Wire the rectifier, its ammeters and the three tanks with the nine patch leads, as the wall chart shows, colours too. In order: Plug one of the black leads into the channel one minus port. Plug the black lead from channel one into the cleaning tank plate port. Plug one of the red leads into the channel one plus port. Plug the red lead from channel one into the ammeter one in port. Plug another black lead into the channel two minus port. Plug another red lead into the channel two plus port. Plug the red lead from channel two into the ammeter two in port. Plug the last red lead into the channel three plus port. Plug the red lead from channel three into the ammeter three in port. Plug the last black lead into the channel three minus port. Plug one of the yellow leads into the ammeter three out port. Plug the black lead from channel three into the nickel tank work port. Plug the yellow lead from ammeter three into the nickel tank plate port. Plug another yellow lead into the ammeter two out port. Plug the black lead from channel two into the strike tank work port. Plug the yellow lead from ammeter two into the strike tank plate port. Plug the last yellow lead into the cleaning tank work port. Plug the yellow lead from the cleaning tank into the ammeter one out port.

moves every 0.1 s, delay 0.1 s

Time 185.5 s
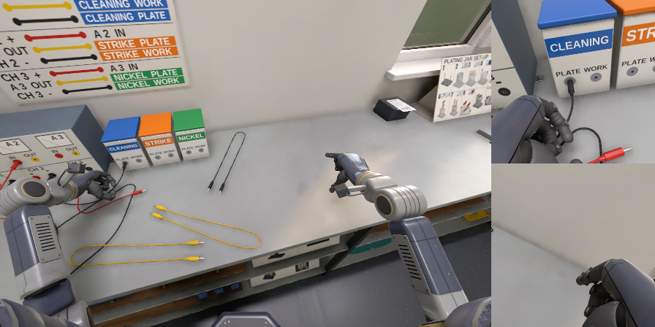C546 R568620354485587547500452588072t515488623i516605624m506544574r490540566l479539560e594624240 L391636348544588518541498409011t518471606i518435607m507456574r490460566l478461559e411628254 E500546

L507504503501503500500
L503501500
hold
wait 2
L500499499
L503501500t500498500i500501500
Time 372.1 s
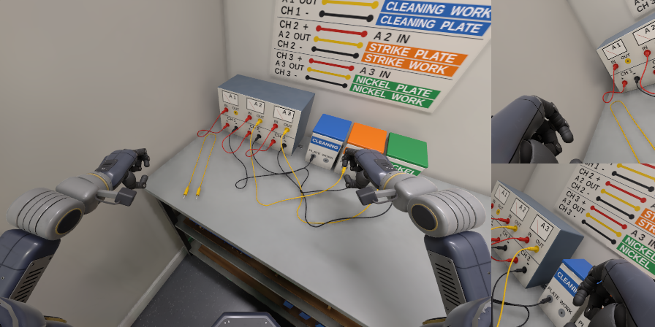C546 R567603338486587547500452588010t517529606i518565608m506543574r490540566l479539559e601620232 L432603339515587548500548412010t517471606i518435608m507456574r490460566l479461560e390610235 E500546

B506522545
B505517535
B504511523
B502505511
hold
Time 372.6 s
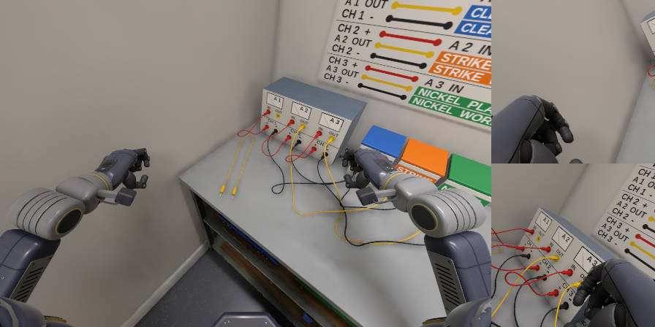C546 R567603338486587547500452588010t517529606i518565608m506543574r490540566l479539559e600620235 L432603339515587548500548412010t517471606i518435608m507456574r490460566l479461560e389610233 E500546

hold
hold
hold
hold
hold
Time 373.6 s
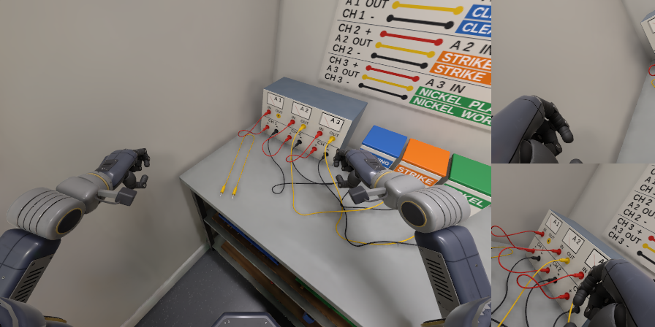C546 R561606341481588544495454589010t517529606i518565608m506543574r490540566l479539559e599621238 L431603339514587548500548412010t517471606i518435608m507456574r490460566l479461560e388610233 E500546

R455521515491478504500
R452522516489475504500e514480542
R451522517488473504500
R452522517487472503500
R452522516487472501500
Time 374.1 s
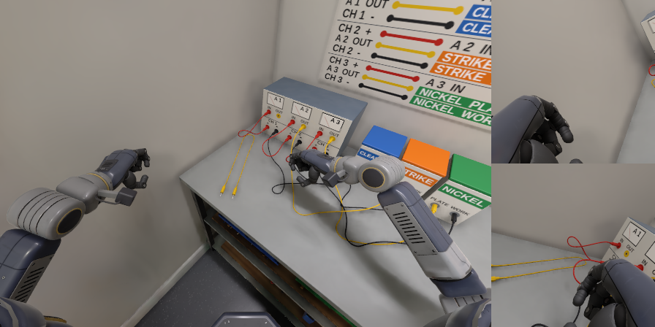C546 R534618349462592511457472586010t517529606i518565608m506543574r490540566l479539559e604613258 L431603339514587548500548412010t517471606i518435608m507456574r490460566l479461560e388610233 E500546

R451521516487473500500
R451521516487474499500
R451521516488475498500
R455519515490479498500e453478552
R460517513492483498500
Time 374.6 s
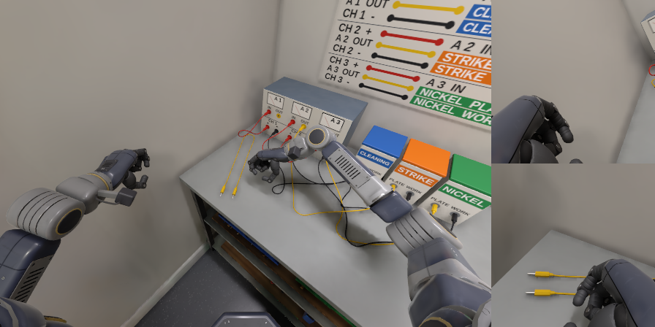C546 R508631356469590469419492559010t517529606i518565608m506543574r490540566l479539559e590601292 L431603339514587548500548412010t517471606i518435608m507456574r490460566l479461560e388610233 E500546

R468515510494488497500
R475512507496492498500
R483508505498495499500
R489506503
R495503501
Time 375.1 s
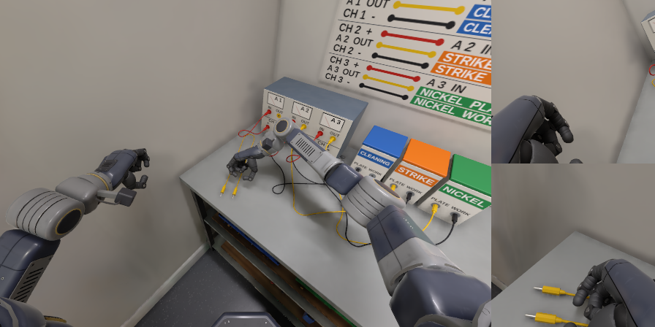C546 R493637361479587456410500543010t517529606i518565608m506543574r490540566l479539559e568593307 L431603338514587548500548412010t517471606i518435608m507456574r490460566l479461560e388610232 E500546

R499501500501500500500
hold
R501499499
R501500498t500501500
R499504494t500504499i500496499m500500499r500500499l500500499
R497507489500499500500t500502500i500498500m500501500r500500499l501500500
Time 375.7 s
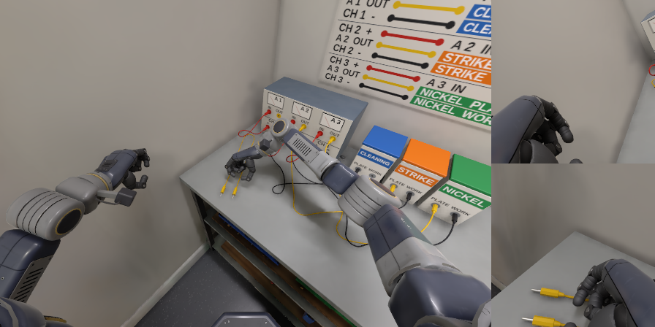C546 R492639361479588456410500543010t517529606i518565608m506543574r490540566l479539559e566594307 L431603338515587548500548412010t517471606i518435608m507456574r490460566l479461560e388610232 E500546

R496511485t501505498i501495498m500500499l500500499
R495515485500499500500t500499500i500500501m500500501r500500501l500500501
R496515488t500503499i500496499m500500499r500500499l500500499
R498513491t499498501i499502501m500500501r500500501l500500501
R499509494t500499501e501502499
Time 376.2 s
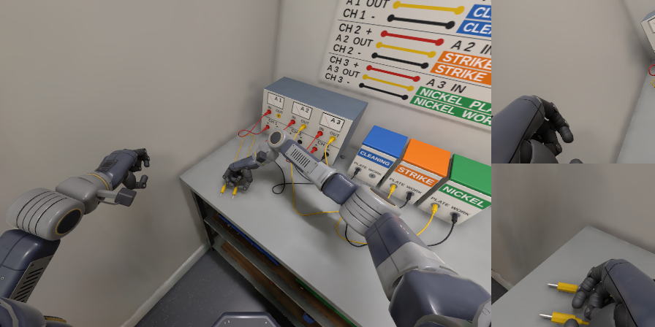C546 R489646354480588456409500541004t518533605i518561607m506543573r490540566l479539559e567600304 L431603339515587548500548412010t517471606i518435608m507456574r490460566l479461560e388610233 E500546

R500506496t500498501r500500501
R501504498500500500500
hold
hold
Rt500505500i501495500
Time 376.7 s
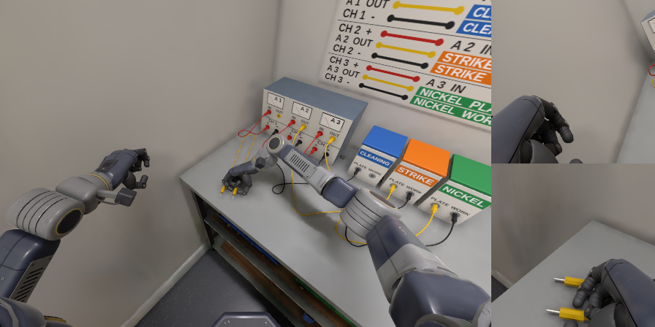C546 R489648353480587456409500541007t518532606i518563607m506543574r490540566l478539560e568600304 L431603339515587548500548412010t517471606i518435608m507456574r490460566l479461560e388610233 E500546

hold
hold
Ri500495500
R500501499t500498499i500499499r500500499
Rt500501498i500497498m500500498r500500498l501500498
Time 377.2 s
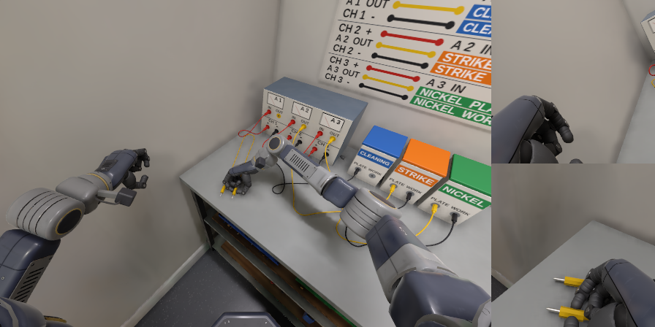C546 R489648353480587456409500541000t518535606i518558608m506543574r490540566l478539560e568600304 L431603339515587548500548412010t517471606i518435608m507456574r490460566l479461560e388610233 E500546

Rt500504497i501496497m500500497r500500497
Rm500500497r500500497l501500497
Rt500505499i501495499m500500497r500500497l501500497
Rt500504499i500496499m500500497r500500497
R501500499i500495499m500500497r500500497l501500498
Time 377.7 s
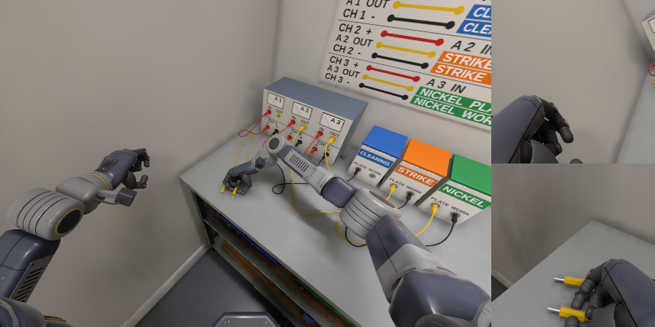C546 R489649353480587456409500541000t518536605i519557607m506543570r490540562l479539556e567600304 L431603339515587548500548412010t517471606i518435608m507456574r490460566l479461560e388610233 E500546

Rm500500497r500500497l500500498
Rt500505498i501495498m500500497l500500498
R502498498t500506498m500500497r500501497l500500498
R504493497
R508487496t501505498i501496498m500501497l500501498
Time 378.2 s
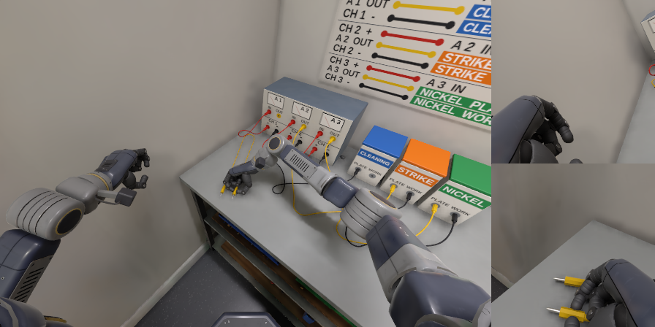C546 R490648353480587456409500541000t518536606i519557607m506543566r490540558l479539553e568600304 L431603339515587548500548412010t517471606i518435608m507456574r490460566l479461560e388610232 E500546

R513483494t500502499i500497499r499501499l500501499
R517482492500503499500i500498499m500501500r499502500
R518484491499508498500t500502499m500500502l500501501
R519486491499514498500r500501501
R518487491498519498500t501503499i501497499e531503482
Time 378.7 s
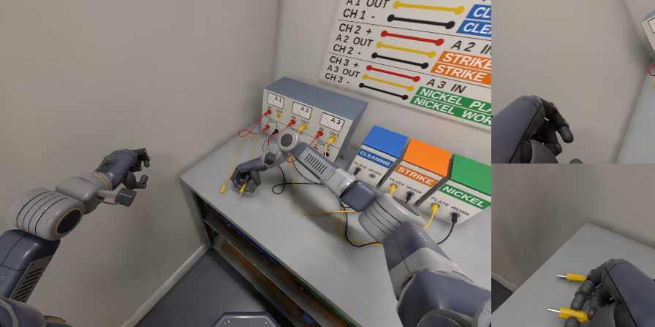C546 R498639349477588458415503552001t518535606i518557607m506544565r490542558l478541553e581601298 L431603338515587548500548412010t517471606i518435608m507456574r490460566l479461560e388610232 E500546

R518488491497523497500t501504498i501496498
R519488491497526496500t501505498m500501499r500500499l500501499
R518488491497528496500i501495498m500501498r500501498
R517489491496528496500t501506497l500501498
R517490490495528497500m500500498e518498484
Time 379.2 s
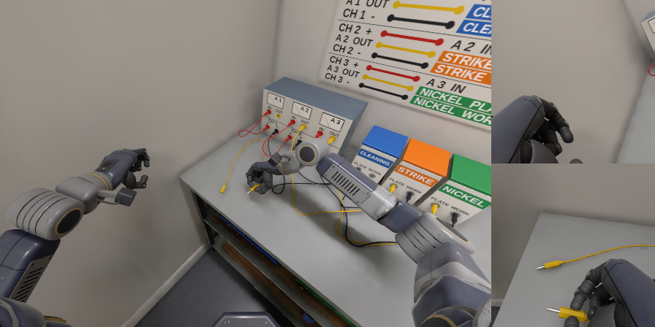C546 R508633345464588468451511586000t518536606i519557608m506545564r490543557l478542552e596602287 L431602339515587548500548412010t517471606i518435608m507456574r490460566l479461560e388610233 E500546

R518490491495528498500i500494497r500500499e515498486
R520490490495529498500e513499487
R523489489494530498500
R526489489494530499500
R528490489494530500500
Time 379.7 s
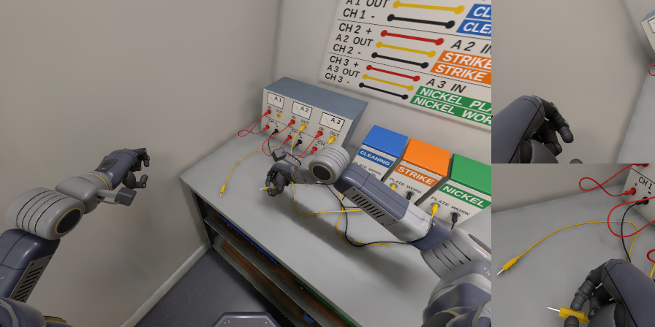C546 R519627340453587484505521598000t518536606i518557608m506545563r490543556l478542551e603602278 L431602339515587548500548412010t517471606i518435608m507456574r490460566l479461560e388610233 E500546

R531492489494530500500e507503486
R534495490494530501500e507502485
R538498491494530502500e507505482
R543502493494530502500e506507479
R545505494495530502500e504509477
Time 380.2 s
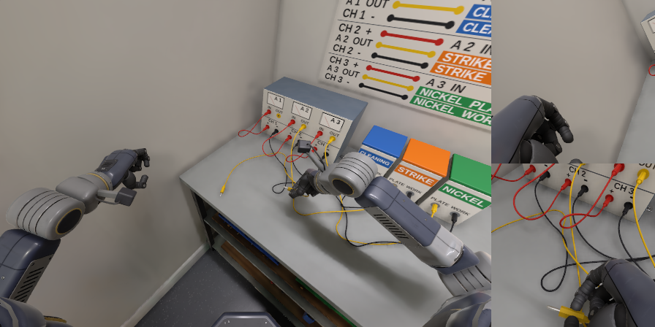C546 R536624337447585503552530580000t518536606i518557608m506545563r490543556l478542551e606604270 L431602339515587548500548412010t517471606i518435608m507456574r490460566l479461560e388610233 E500546

R544507496495530503500e502509478
R541508497495529504500e500509481
R539508498496529504500e498509485
R537508499497530504500t500505498i501495498e496510488
R536508500497530504500e495509491
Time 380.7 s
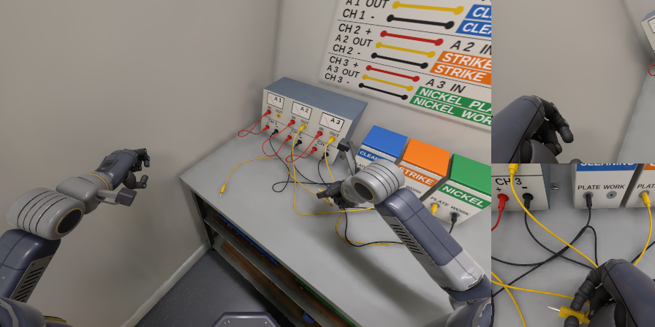C546 R560628336449582527584540537000t518536606i518557608m506545563r490543556l478542551e607609258 L431603339514587548500548412010t517471606i518435608m507456574r490460566l479461560e388610233 E500546

R536507501498530505500t500503499i501497499m500500501e495508493
R536507503499530505500t500502499m500500502r500499501l501499502e494508495
R536507505499530505500m500500503r500499502e494506499
R535508508500530505500t500503499i500497498e495505503
R535508511501529504500e495503506
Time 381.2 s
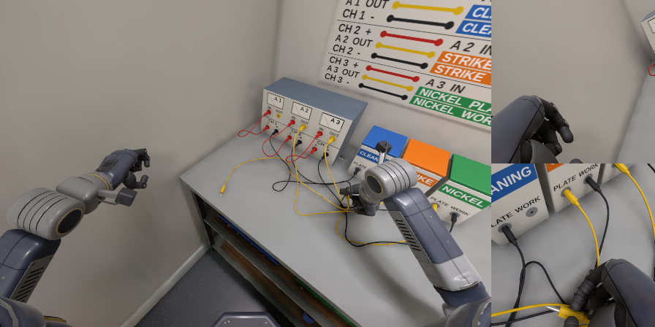C546 R581633339463578550585550484000t518535606i519557608m506545565r490542558l479541552e604614254 L431603339514587548500548412010t517471606i518435608m507456574r490460566l479461560e388610233 E500546

R534507515501527504500e496501510
R532507518502524504500r500500501l500500501e497499513
R529506520502522503500e499497516
R525504520502518502500t500504498i501496498e499494517
R521503519502514502500m500500499r500500499l500500499e500493515
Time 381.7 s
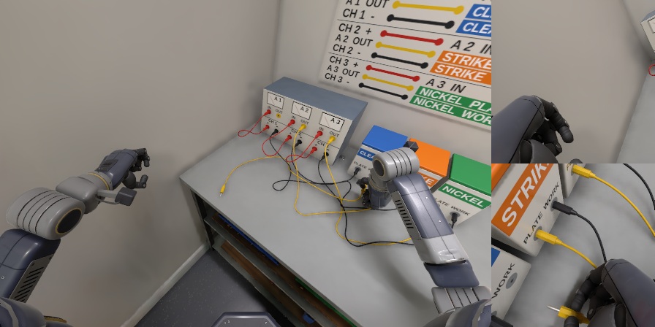C546 R599637350486575565565557449000t518536606i518557608m506545566r490542559l478541553e602614260 L431602339514587548500548412010t517471606i518435608m507456574r490460566l479461560e388610233 E500546

R516502516501509501500t500505497i501495497m500500498r500501498l500501498
R512501512t500506497i501494497
R507500507t500505498i501495497m500500498r500501498
R503499502501500500500t500503499i501497498m500500499
Rt500502499m500500501r500499500l501499501
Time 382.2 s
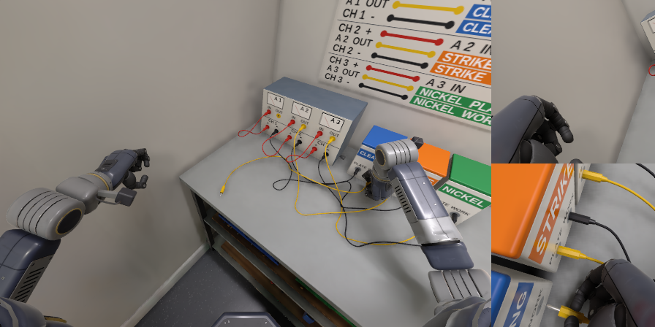C546 R606638357492574567558558443000t518536606i519557608m506545563r490543557l478542552e602611267 L431603339514587548500548412010t517471606i518435608m507456574r490460566l479461560e388610233 E500546

Rm500500502r500499502
Rm500499503l501499502
Ri500497499
hold
R499499499
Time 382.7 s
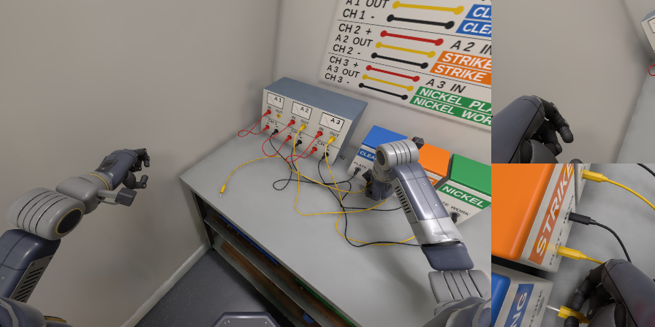C546 R606638357492573567558559443000t518536606i519557608m506544566r490542559l479541553e602611266 L431603339514587548500548412010t517471606i518435608m507456574r490460566l479461560e388610233 E500546

hold
hold
hold
R501500500499498501500
R502500501498497502500
R502500502
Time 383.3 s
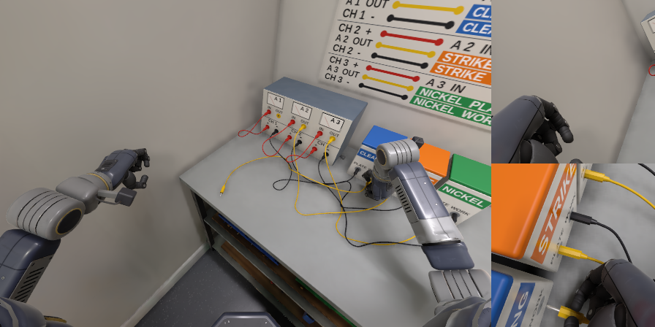C546 R607638357490574566558558444000t518536606i519557608m506544566r490542559l479541553e602611267 L431603339514587548500548412010t517471606i518435608m507456574r490460566l479461560e388610233 E500546

R502500502
R502499502500499500500
R502499502
R502499501500500500500
R501499501
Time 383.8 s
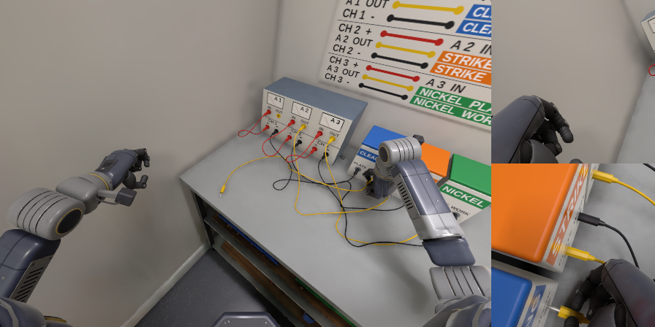C546 R608638358488575565559558444000t518536606i519557608m506544566r490542559l479541553e603610268 L431603339514587548500548412010t517471606i518435608m507456574r490460566l479461560e388610233 E500546

hold
hold
hold
R501499500t500505498i501495497m500500501r500499501l500500501
R502499501t501509496i502491495l501500500
R502499501t501511495i502490494m500501499r499500499l500500499
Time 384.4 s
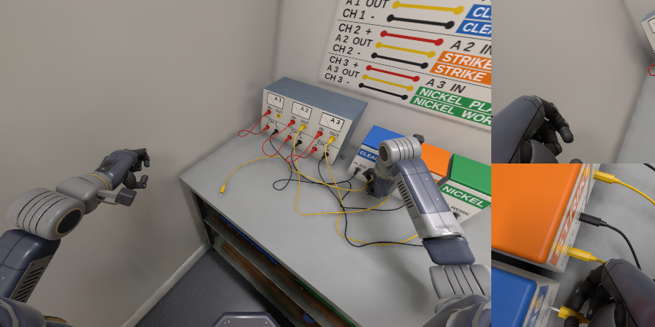C546 R608638359488575565559558444000t518536606i519557608m506544566r490542559l479541554e603609268 L431603339514587548500548412010t517471606i518435608m507456574r490460566l479461560e388610233 E500546

R502499501t501511494i502488492m500501498r499501498l500501498
R502499502t502513493i503486491m500500497
R503499503t502516491i502484489m500501498r500501498l500501498
R503498503t503518489i501482486m500501498
R503499502t505520488i505481486
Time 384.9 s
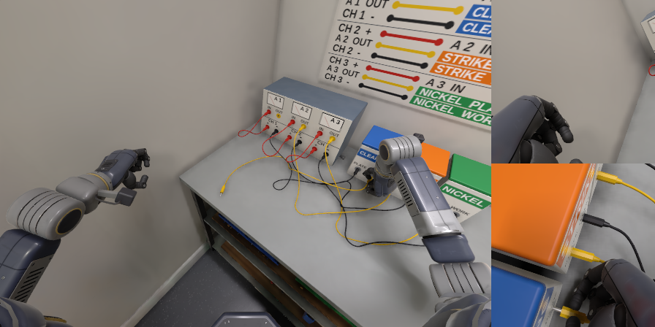C546 R609638360488575565559558444000t516537606i518557608m506545564r490542557l478542552e603609270 L431603339514587548500548412010t517471606i518435608m507456574r490460566l479461560e388610233 E500546

R504499502t505522486i505479484
R504499502r500501499
R503499501
R504499502t505521486
R504499503
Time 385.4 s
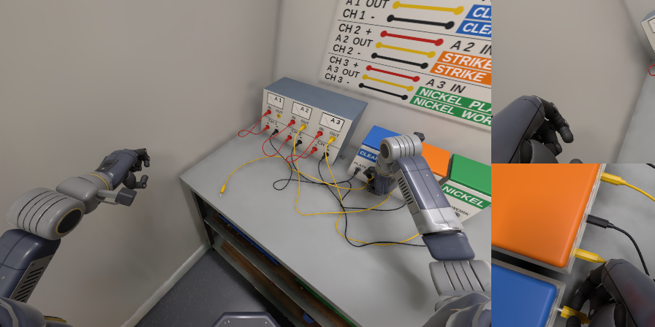C546 R609638361488575565559558444000t516537606i518557608m506545563r490543556l478542551e603608270 L431603339515587548500548412010t517471606i518435608m507456574r490460566l479461560e388610233 E500546

R505499503
R505500504
R505500504
R506499504
R507499505
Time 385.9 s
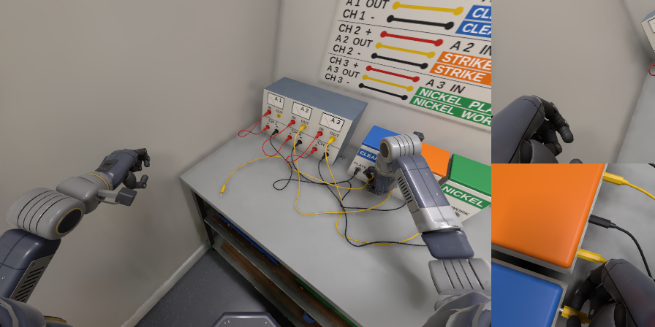C546 R610638362488575565559558444000t516537606i518557608m506545563r490543556l478542551e603608271 L431603339515587548500548412010t517471606i518435608m507456574r490460566l479461560e388610233 E500546

hold
hold
hold
R502499499
R500499497501501500500
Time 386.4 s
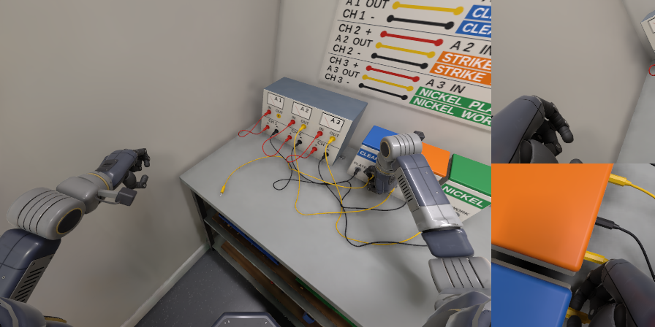C546 R611638362488575565559558444000t516537605i518557608m506545563r490543556l478542551e603607271 L431603339515587548500548412010t517471606i518435608m507456574r490460566l479461560e388610233 E500546

R499499496
R498499495
hold
hold
hold
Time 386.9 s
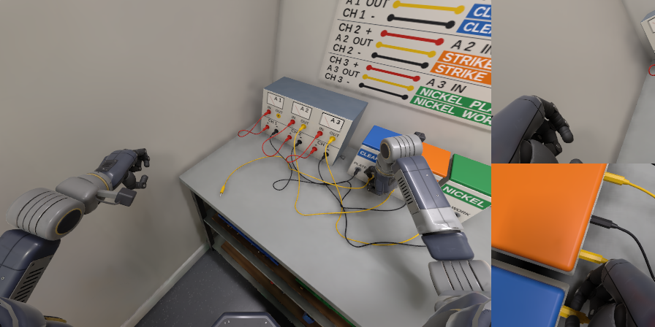C546 R610638361488574566558559444000t517537606i518556608m506545563r490543556l478542551e603608270 L431603338514587548500548412010t517471606i518435608m507456574r490460566l479461560e388610232 E500546

R499499498
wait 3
Rt503513492i503486490
Rt501502499i501497499
Rt500499500i500501500
Rt500497500i499503500
R499499499t500496501i499504500
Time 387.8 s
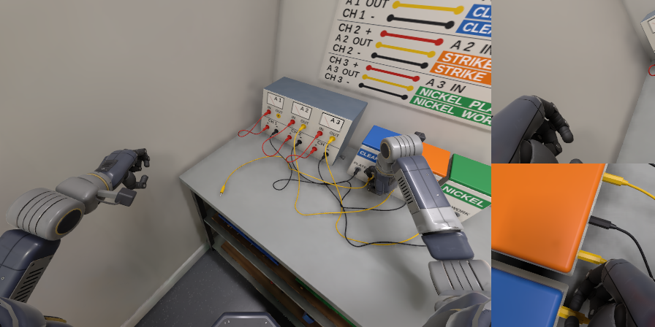C546 R610638361488574566558559444002t518535606i519558609m506545563r490543556l478542551e603608270 L431603339514587548500548412010t517471606i518435608m507456574r490460566l479461560e388610233 E500546

Rt500494501i499506499m500499502r500499501l500499501
Rt500497500m500499505r500499502
Ri500502499m500500506r500498506l501498505
Rm500500506r500499504l501499503
Rm500500506r500499507l501499506
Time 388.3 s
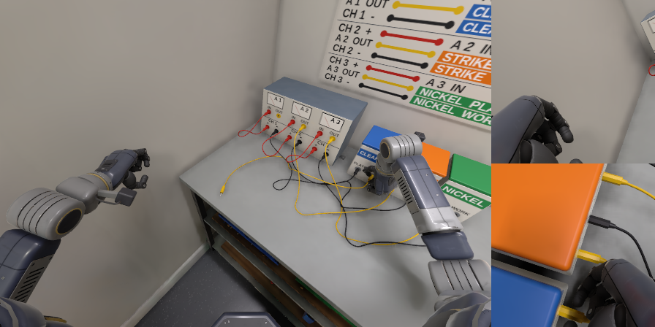C546 R610638361488574566558559444008t518531607i518563608m506545568r490541559l478540554e603608270 L431603339514587548500548412010t517471606i518435608m507456574r490460566l479461560e388610233 E500546

Rm500500502r500499505l500499504
Rm500500502l500499504
Rm500500502l500500502
R498497497t500498500i500502500m500499503r500500501
R493490490m500500502
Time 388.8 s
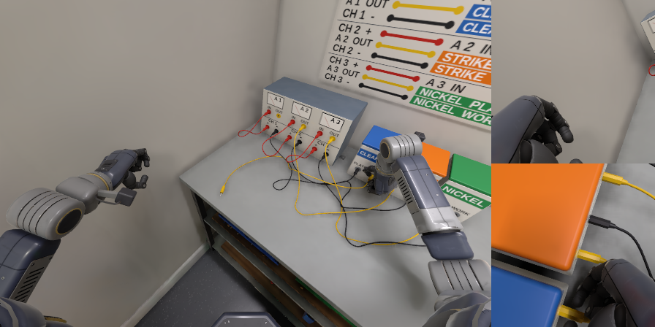C546 R610638361488574566558559444008t518531606i518563608m506544573r490540565l478539559e603608270 L431603339514587548500548412010t517471606i518435608m507456574r490460566l479461560e388610233 E500546

R486484483499497500500m500500501
R477480478498490500500
R469480477497482499500e505500491
R464484481496475498500e506497494
R461489487496470497500e504495499
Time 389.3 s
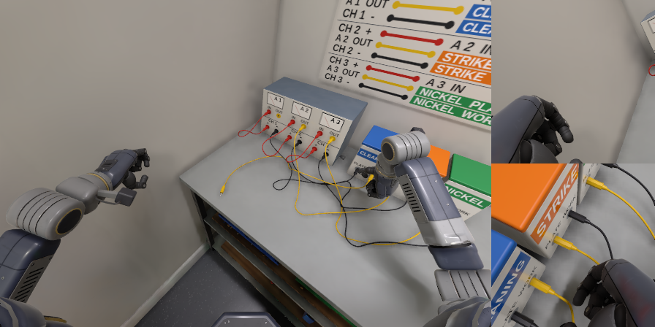C546 R597629351477577560569556455010t518529606i518565608m506544574r490540566l479539559e604609267 L431602339514587548500548412010t517471606i518435608m507456574r490460566l479461560e388610233 E500546

R461494493496468496500e503494503
R463497497496469496500e502493507
R464498499497469496500e502492510
R466499501497469495500e502491511
R468500502498470495500e500491512
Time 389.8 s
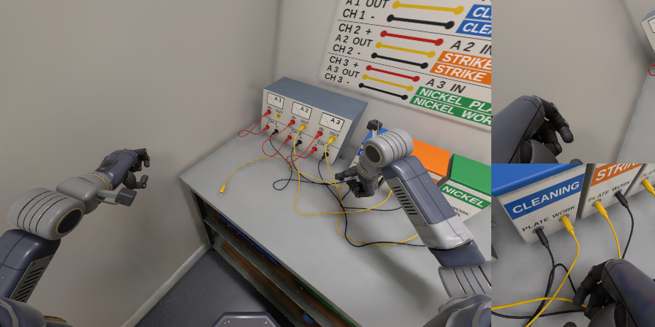C546 R574627348454584530588547504010t518529606i518565608m506544574r490540566l479539559e606605270 L431603339514587548500548412010t517471606i518435608m507456574r490460566l479461560e388610233 E500546

R468500504499470495500e499491513
R469501504499470495500e499491514
R470501504500470495500e498491514
R470501504500469495500e497491514
R471501505501470495500e496491514
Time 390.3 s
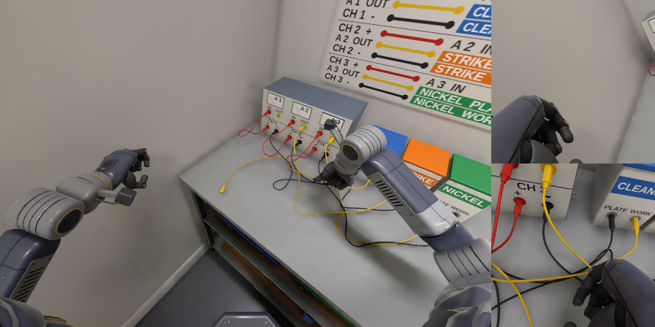C546 R556628350454589500575538553010t518529606i518565608m506544574r490540566l479539559e605600277 L431603339514587548500548412010t517471606i518435608m507456574r490460566l479461560e388610233 E500546

R471502505502470495500e496491514
R471501505503470495500
R471501504503470495500
R472502505504470496500
R471502505504470496500e493493513
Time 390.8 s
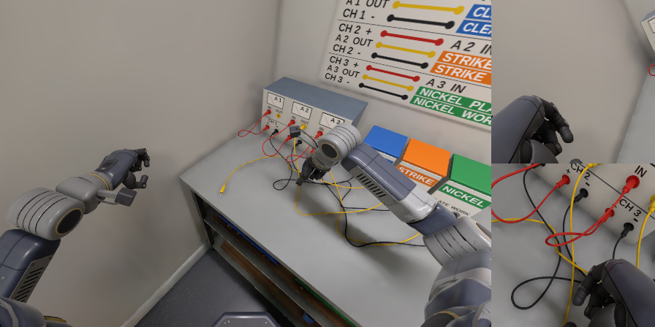C546 R542629352468593483541530586010t518529606i518565608m506544574r490540566l479539559e603596284 L431603339514587548500548412010t517471606i518435608m507456574r490460566l479461560e388610233 E500546

R471502505504471496500e492492514
R471502505505471497500e491494513
R470502505506471498500e490496512
R470502505506470498500
R470502505506470499500
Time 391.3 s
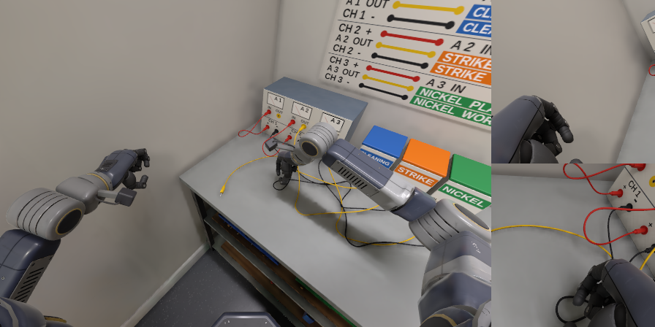C546 R525631355488597478483520596010t518529606i518565608m506544574r490540566l479539559e596592293 L431603339514587548500548412010t517471606i518435608m507456574r490460566l479461560e388610233 E500546

R469503505506471500500
R468503505506471500500
R467503505506471500500e481497515
R465503505506471501500e479497515
R464504505506471502500e475499514
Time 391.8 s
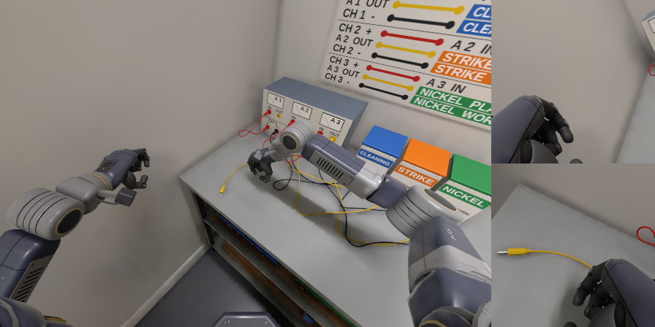C546 R506633359499599484433511573010t518529606i518565608m506544574r490540566l479539559e586591301 L431602339514587548500548412010t517471606i518435608m507456574r490460566l479461560e388610233 E500546

R463505506506471503500e472499514
R463506506506472503500
R464505505505475503500
R468505504504479503500
R474505504503484503500
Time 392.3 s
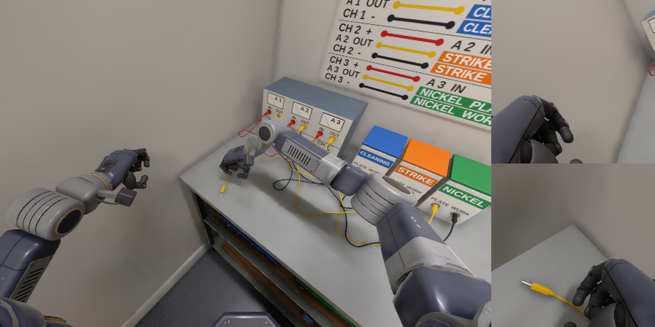C546 R488636363500600492407503536010t518529606i518565608m506544574r490540566l479539559e572591307 L431603339514587548500548412010t517471606i518435608m507456574r490460566l479461560e388610232 E500546

R481505503502490502500
R487503501502495501500
hold
R500500499
R501500499500500500500
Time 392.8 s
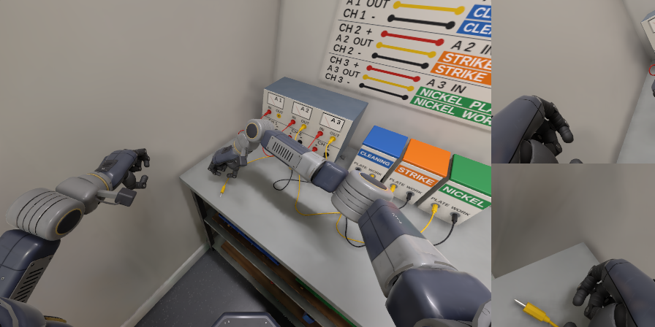C546 R480638364499600495403500523010t518529606i518565608m506544574r490540566l479539559e562591309 L432603338515587548500548412010t517471606i518435608m507456574r490460566l479461560e388610232 E500546

hold
hold
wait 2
R502499500
R503498500
R502498499
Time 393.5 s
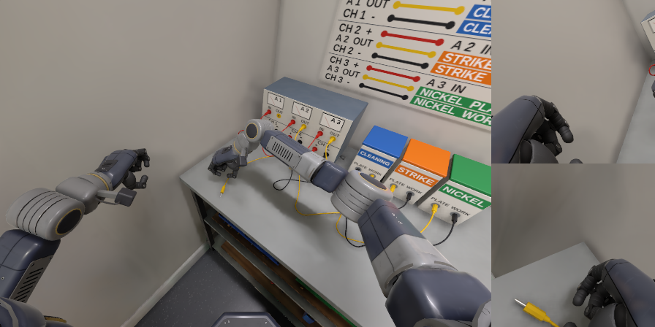C546 R480638364499600495403500523010t518529606i518565608m506544574r490540566l479539559e562591309 L431603339515587548500548412010t517471606i518435608m507456574r490460566l479461560e388610232 E500546

hold
hold
R500504494
R499509489
R498513486500501500500
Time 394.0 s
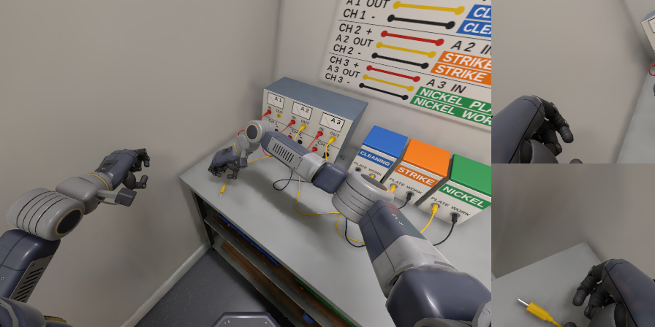C546 R480639363499600495403500523010t518529606i518565608m506544574r490540566l479539559e562591309 L431603338515587548500548412010t517471606i518435608m507456574r490460566l479461560e388610232 E500546

R497516486
R498515488e503507496
R499513491e503505497
R500510494
R500507497
